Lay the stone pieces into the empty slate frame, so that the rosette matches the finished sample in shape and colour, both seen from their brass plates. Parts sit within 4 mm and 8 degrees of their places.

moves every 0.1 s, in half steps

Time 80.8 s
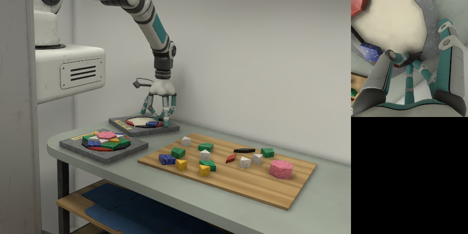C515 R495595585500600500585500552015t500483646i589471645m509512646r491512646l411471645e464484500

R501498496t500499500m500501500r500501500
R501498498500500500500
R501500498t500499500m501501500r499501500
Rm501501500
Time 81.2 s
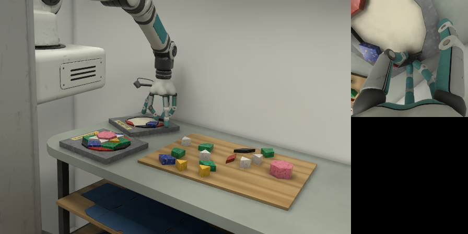C515 R495595585500600500586500552018t500481647i589471645m509513646r491513646l411471645e464485500

R500498496t500498499m503503500r498502500
Rt500497499m503504500
Rm504504500r498502500
R501482496500492500500t500499500m501501500
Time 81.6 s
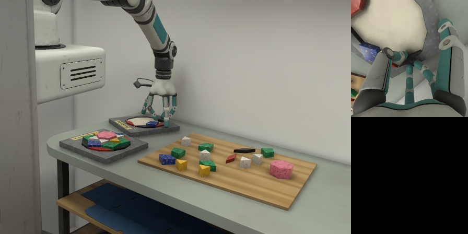C515 R495595585500600500586500552022t500479646i589471645m511515646r490515646l411471645e464484500

R502464494500482500500m501501500
R519448480500474500500i511496494m501501500r499502500l489496494
R540444458500468500500i514495491r499502500l487496492
R563458439500464500500i514495491l487496492
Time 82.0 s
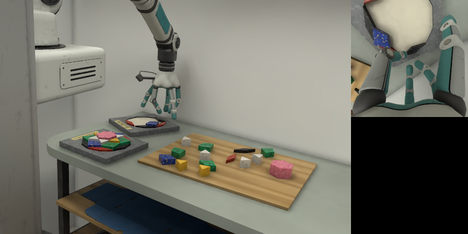C515 R498587582500600500577500564026t500478646i594470643m513517646r488516646l406470643e466473497

R575482426500464500500i512496491r499501501l488496491
R579496422500464500500i510497492l489496492
R579498422500464500500i508498493l491497493
R579498420500464500500i505498496l494498495
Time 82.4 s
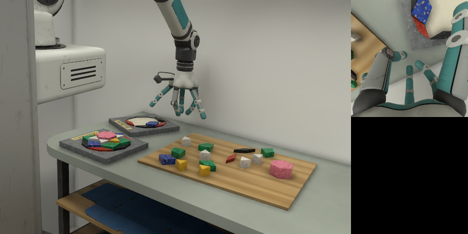C515 R516584565500600501553499585027t500478646i610464632m513517646r487518647l390464632e475463490

R579498420498464499500
R581498422498464499500
R579498422500464500500
R579498422500464500500
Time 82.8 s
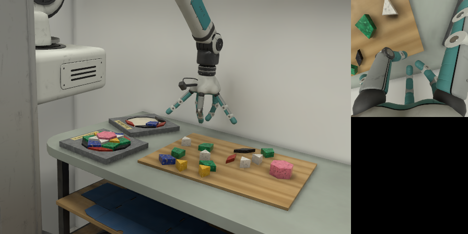C515 R533584548500600500528500596027t500478646i613463629m513517646r487518647l387463629e484459482

R579498422498464499500
R577500421498464499500
R579498422500464500500
R575498425500464500500
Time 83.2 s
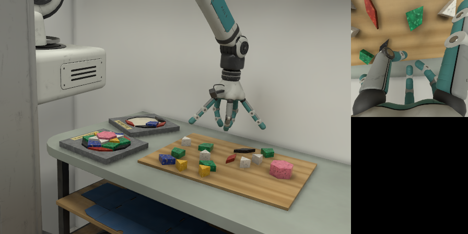C515 R551584531500600500501500600027t500478646i612463630m513517646r487518647l387463629e493458474

R569500431500466500500
R551504447499470497500
R534506464499476497500
R516502483500486500500
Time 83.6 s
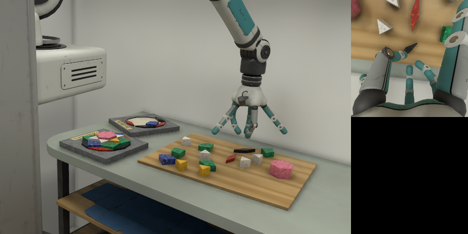C515 R563585519500600500478500598027t500478646i612463630m513517646r487518647l387463629e499460468

R504498495500496500500
hold
hold
hold
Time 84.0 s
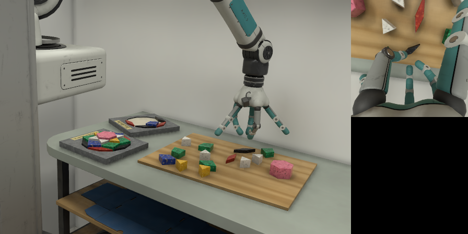C515 R564585519500600500477500597027t500478646i612463630m513517646r487518647l387463629e500461468

R499498497
R497498497
R496498499
hold
R498498499
